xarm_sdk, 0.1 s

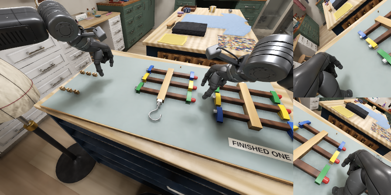R 524 -151 81, 3 23 -97, 99 -11 1, 37, tips 14 11 124, 15 83 126, 6 44 74, -9 41 66, -22 39 59. L 572 248 117, 0 0 -100, -98 19 0, 39, tips 15 -10 124, 15 -84 126, 6 -43 74, -10 -41 66, -21 -39 60. Base. Camera 157 13 391, 69 11 -72, 14 -99 -2
right.set_servo_cartesian([524.3, -151.3, 80.5, 179.6, -13.3, 84.0])
right.set_gripper_position(331)
right.move_thumb(14.5, 11.1, 124.3)
right.move_index(14.9, 83.1, 125.5)
right.move_middle(6.4, 43.9, 74.0)
right.move_ring(-9.5, 40.7, 65.6)
right.move_little(-21.7, 39.3, 59.3)
left.set_servo_cartesian([571.7, 247.9, 116.8, 180.0, -0.1, -100.8])
left.set_gripper_position(346)
left.move_thumb(14.9, -9.6, 124.3)
left.move_index(15.2, -83.8, 125.5)
left.move_middle(6.2, -43.5, 74.4)
left.move_ring(-9.9, -40.5, 66.0)
left.move_little(-21.0, -38.8, 59.9)
base.move(0.0, 0.0, 0.0)

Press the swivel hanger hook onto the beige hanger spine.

right.set_servo_cartesian([545.8, -200.6, 100.1, 179.4, -6.2, 92.1])
right.set_gripper_position(351)
right.move_thumb(14.5, 9.3, 124.2)
right.move_index(15.0, 84.4, 125.5)
right.move_middle(6.3, 43.9, 73.5)
right.move_ring(-9.5, 40.7, 65.7)
right.move_little(-21.5, 39.3, 58.9)
left.set_servo_cartesian([571.9, 247.5, 116.7, 180.0, -0.1, -100.8])
left.set_gripper_position(348)
left.move_thumb(15.0, -9.4, 124.3)
left.move_index(15.2, -84.0, 125.5)
left.move_middle(6.2, -43.5, 73.7)
left.move_ring(-9.9, -40.6, 65.5)
left.move_little(-20.7, -38.7, 59.9)
base.move(0.1, -0.1, 0.0)
